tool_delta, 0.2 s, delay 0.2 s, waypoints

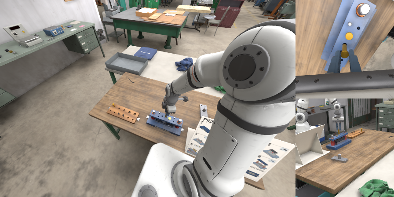R 133 592 345, 0 100 -1, 13 -1 -99, 18. Base. Camera 766, 0 78 62, 100 0 0

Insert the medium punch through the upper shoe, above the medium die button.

R500500510500500500482 B500500500
